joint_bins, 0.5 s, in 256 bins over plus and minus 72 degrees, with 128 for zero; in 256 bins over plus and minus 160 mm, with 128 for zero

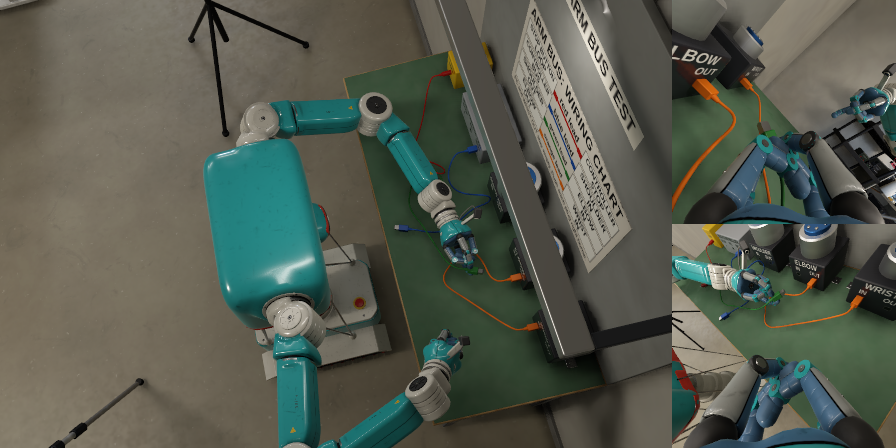R joints 107 122 -93 123 -41 54 -67, 385 -367 182, 43 61 -67, -2 -74 -68, 19, tips 0 9 111, -18 0 73, 0 41 123, 13 0 96. L joints 75 18 -72 80 22 7 -127, 492 -201 88, 17 -99 1, 5 2 100, 8, tips 0 -8 112, -17 0 76, 0 -29 123, 12 0 97. Torso joints 331. Base. Camera 248 -586 1577, -4 37 -93, 97 -21 -12

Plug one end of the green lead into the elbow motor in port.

128 128 128 128 128 128 128 8 128 129 127 128 128 128 128 128 128 128 128 128 132 119 135 126 131 70 125 0 128 128 127 128 128 128 128 128 128 128 128 128 128 128 128 128
